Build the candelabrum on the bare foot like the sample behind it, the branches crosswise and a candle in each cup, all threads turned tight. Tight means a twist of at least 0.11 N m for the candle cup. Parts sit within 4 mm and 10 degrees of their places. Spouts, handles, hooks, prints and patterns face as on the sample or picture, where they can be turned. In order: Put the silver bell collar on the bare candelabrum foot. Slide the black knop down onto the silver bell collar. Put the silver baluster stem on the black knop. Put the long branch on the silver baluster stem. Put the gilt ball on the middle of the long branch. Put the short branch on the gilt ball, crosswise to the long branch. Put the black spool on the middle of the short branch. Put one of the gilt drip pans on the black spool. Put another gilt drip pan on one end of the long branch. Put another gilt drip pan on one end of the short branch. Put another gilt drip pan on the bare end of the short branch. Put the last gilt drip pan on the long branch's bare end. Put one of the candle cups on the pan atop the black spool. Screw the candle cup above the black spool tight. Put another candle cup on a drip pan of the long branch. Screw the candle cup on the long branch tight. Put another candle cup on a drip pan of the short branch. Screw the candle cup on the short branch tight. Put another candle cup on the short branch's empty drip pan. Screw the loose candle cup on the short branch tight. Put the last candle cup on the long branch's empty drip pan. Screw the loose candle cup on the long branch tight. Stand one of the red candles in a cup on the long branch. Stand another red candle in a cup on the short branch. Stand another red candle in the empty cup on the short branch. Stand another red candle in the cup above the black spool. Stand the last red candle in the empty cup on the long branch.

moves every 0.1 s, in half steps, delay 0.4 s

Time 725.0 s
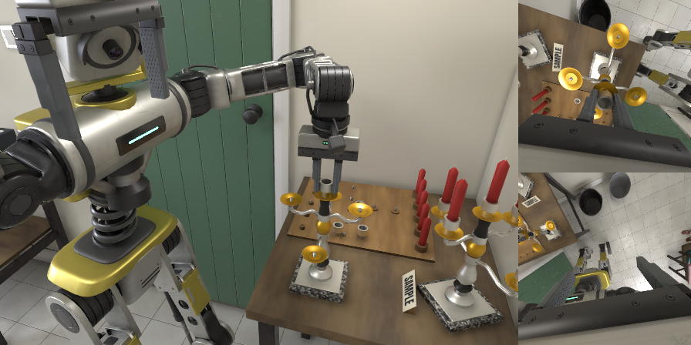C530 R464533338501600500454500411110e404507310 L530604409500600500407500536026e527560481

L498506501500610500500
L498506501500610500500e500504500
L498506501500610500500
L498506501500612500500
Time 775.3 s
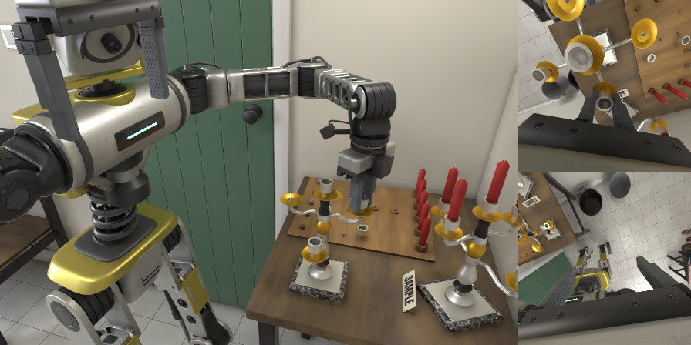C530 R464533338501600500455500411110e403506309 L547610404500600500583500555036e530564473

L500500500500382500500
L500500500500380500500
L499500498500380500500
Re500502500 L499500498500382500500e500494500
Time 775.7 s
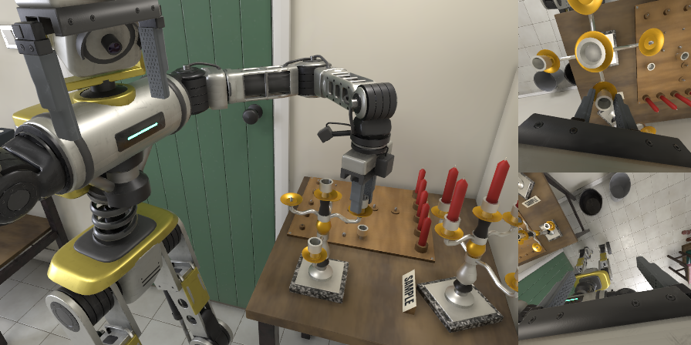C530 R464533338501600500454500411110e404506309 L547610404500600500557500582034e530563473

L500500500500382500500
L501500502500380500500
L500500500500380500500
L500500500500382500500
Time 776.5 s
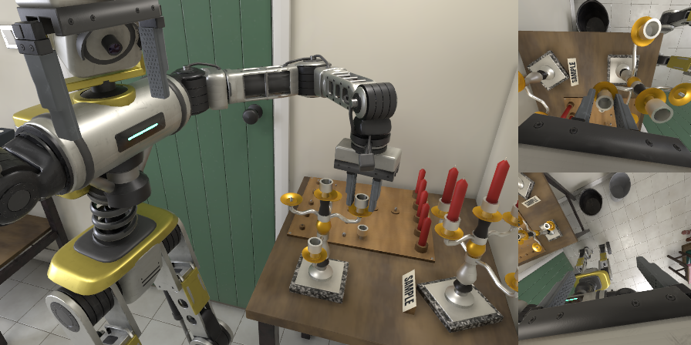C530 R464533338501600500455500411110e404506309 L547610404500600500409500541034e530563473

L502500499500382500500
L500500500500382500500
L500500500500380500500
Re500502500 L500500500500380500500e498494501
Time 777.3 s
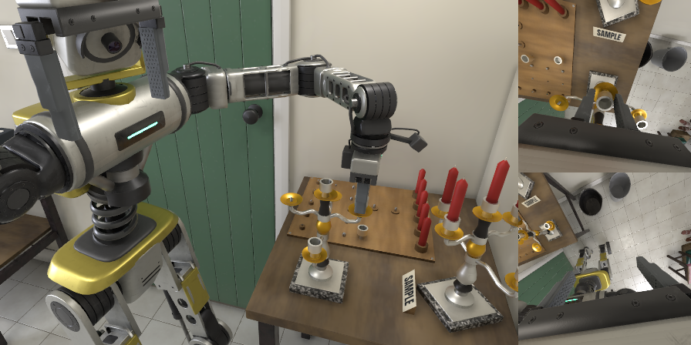C530 R464533338501600500455500411110e404506309 L547610404500600500477500403034e530563473

L500500500500434500500
L500500500500466500500
L500500500500488500500
hold
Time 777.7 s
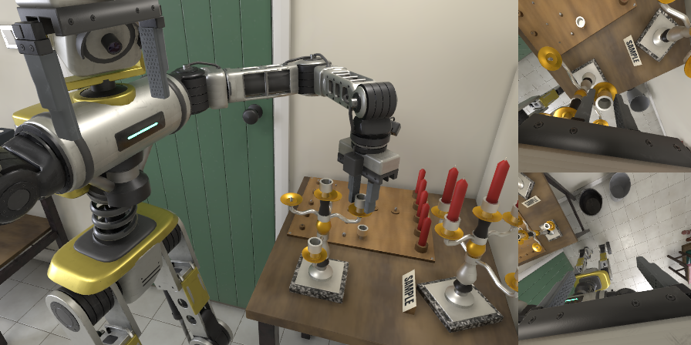C530 R464533338501600500455500411110e404506309 L547610404500600500559500419034e530562473

hold
L500502500500550500487
L500502500500598500500
L500502500500616500500
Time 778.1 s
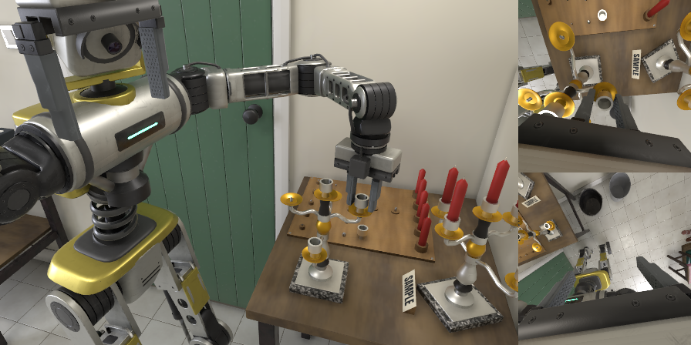C530 R464533338501600500455500411110e404506309 L547610404500600500581500441034e530563473

L500502500500616500500e498494501
L500502500500616500500
L500502500500618500494
L500502500500618500500
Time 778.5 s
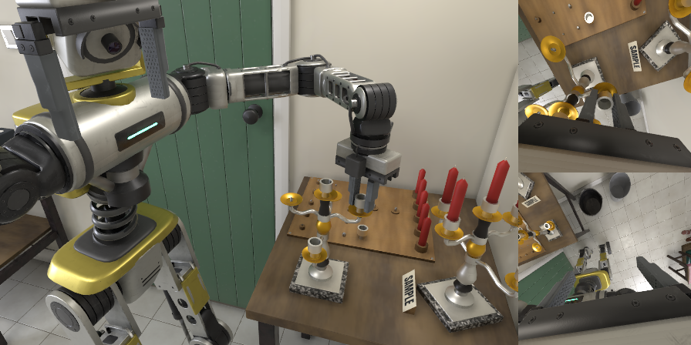C530 R464533338501600500455500411110e404506309 L547610404500600500556500417026e530563473

L500502500500616500500
L500502500500616500500
L500500500500618500500
L500502500500618500500
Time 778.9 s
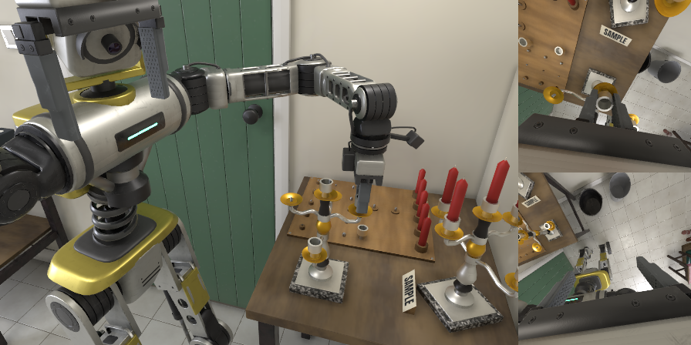C530 R464533338501600500454500411110e404506309 L547610404500600500473500404026e530562473

L501502502500618500500
L501502502500616500500
L501502502500616500500
Re500502500 L501502502500618500500e499494503
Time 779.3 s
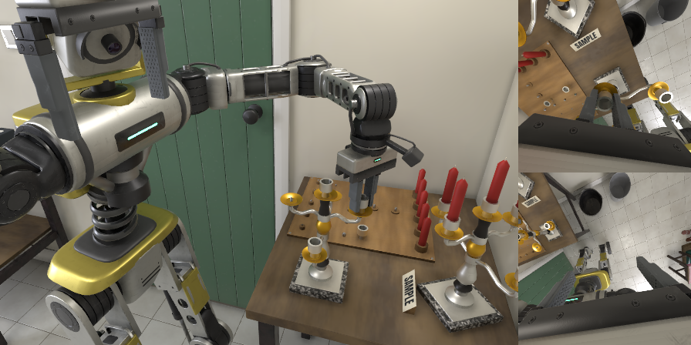C530 R464533338501600500455500411110e404506309 L547610403500600500409500458026e530563473

L501502502500618500500
L501502502500616500500
L501502502500616500500
L501502502500616500500
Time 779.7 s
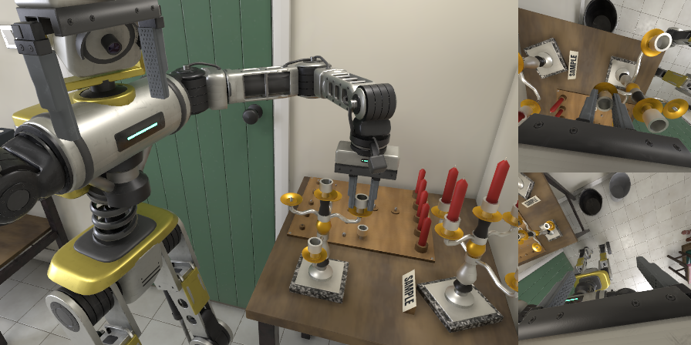C530 R464533338501600500455500411110e404506309 L547610403500600500409500541026e530564473

L501502502500618500500
L501502502500618500500
L501502502500616500500
L500502500500616500500
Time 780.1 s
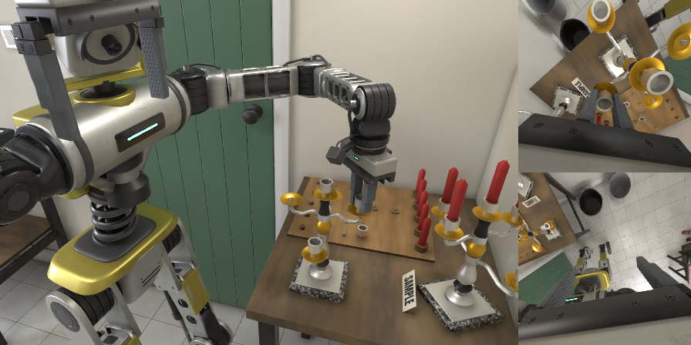C530 R464533338501600500455500411110e404506309 L547610404500600500473500596026e530563473

L500500500500606500510
L500500500500554500508
L500498500500490500500e502492499
L500498500500434500500e497490499
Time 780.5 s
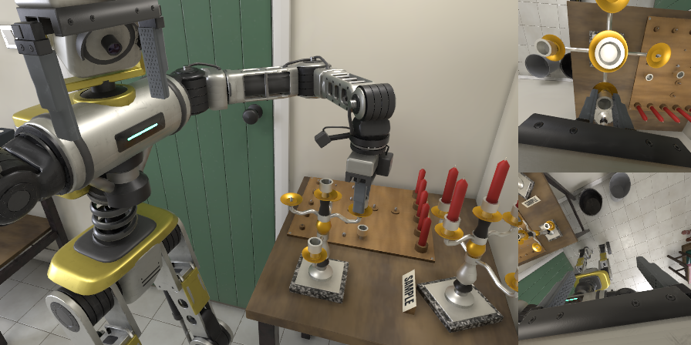C530 R464533338501600500455500411110e404506309 L547610404500600500555500583026e530564473

L500498500500398500500
L502500499500384500500
L502498499500382500500
L499500498500380500500
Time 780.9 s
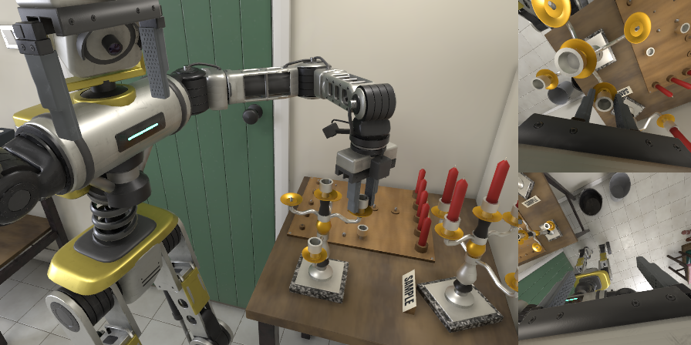C530 R464533338501600500455500411110e404506309 L547610404500600500583500555034e530564473

L499500498500380500500
L500500500500382500500
Re500502500 L500500500500382500500e499494503
L500500500500380500500
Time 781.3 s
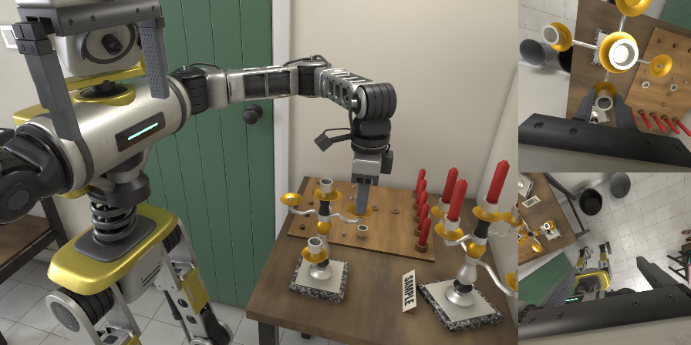C530 R464533338501600500454500411110e404506309 L547610404500600500518500598034e530563473

L500500500500380500500
L500500500500382500500
L500500500500382500500
L500500500500382500500
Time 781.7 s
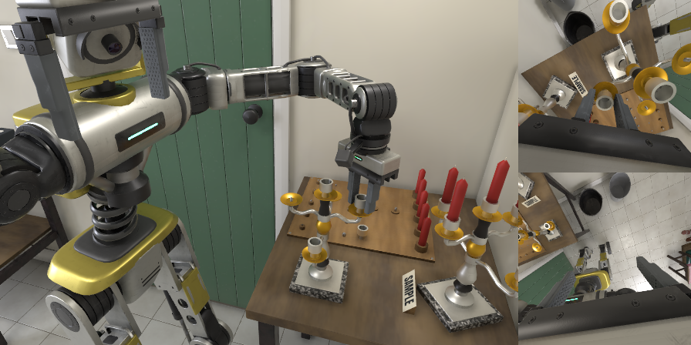C530 R464533338501600500455500411110e404507309 L547610404500600500428500569034e530563473

L500500500500382500500
L501500502500380500500e500496500
L501500502502380499500
L500500500502382499500
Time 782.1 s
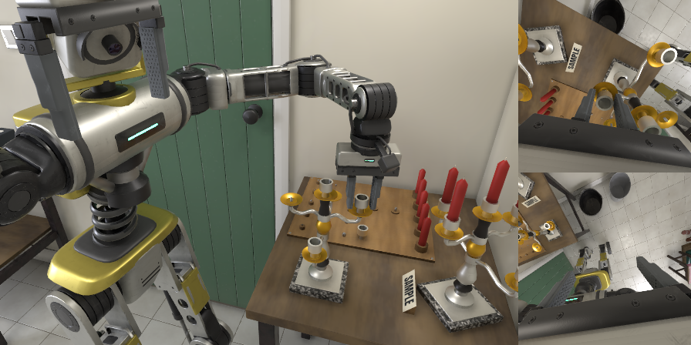C530 R464533338501600500455500411110e404507309 L547610404500600500401500488034e530563473

L499500498500382500500
L500500500500382500500
L500500500500380500500e498492501
L500500500500380500500
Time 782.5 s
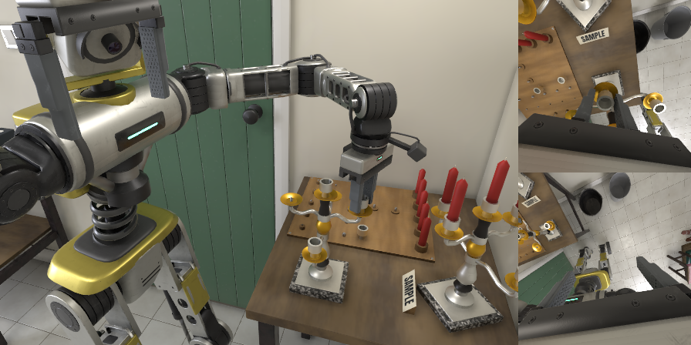C530 R464533338501600500455500411110e404506309 L547610404500600500437500422034e530563473

L500500500500386500500
L500500500500408500500
L500500500500436500500
L500500500500466500500
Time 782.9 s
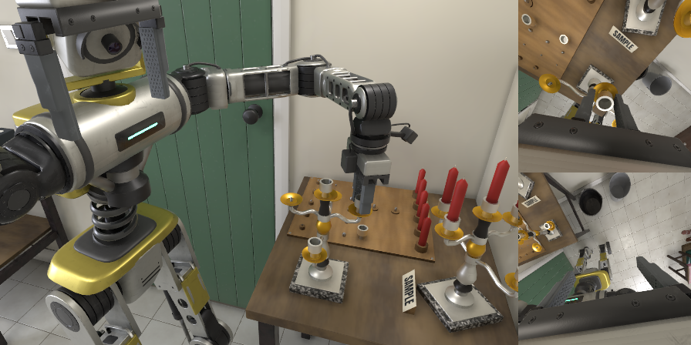C530 R464533338501600500454500411110e404507309 L547610404500600500519500402034e530562473

hold
hold
hold
L500502500500548500487
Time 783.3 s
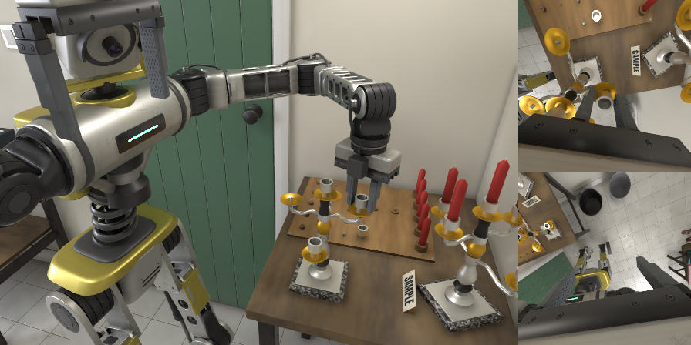C530 R464533338501600500455500411110e404507309 L547610404500600500577500436034e530562473

L500502500500596500500
L500504500500616500500
L500506500500616500500
L500506500500616500494
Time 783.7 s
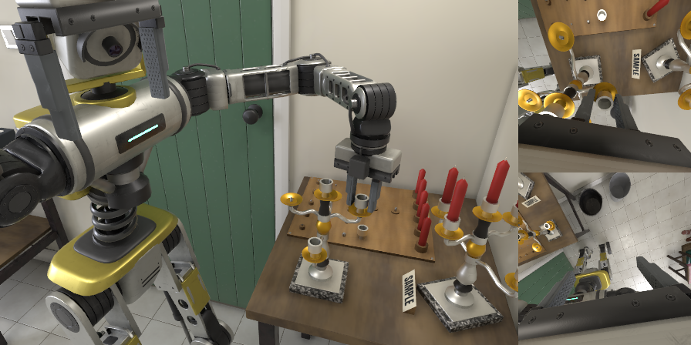C530 R464533338501600500455500411110e404507309 L547610404500600500580500440034e530562473

L500506500500616500500e500498500
L500506500500618500500
L500506500500618500500
L500506500500616500500
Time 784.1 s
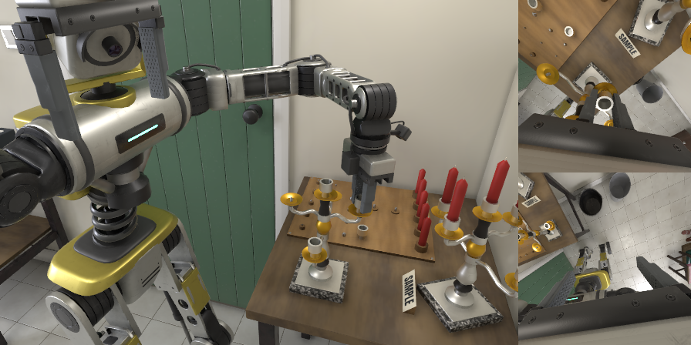C530 R464533338501600500455500411110e404507309 L547610404500600500516500401026e530563473

L500506500500616500500
L500506500500616500500
L500506500500618500500
L501506502500618500500
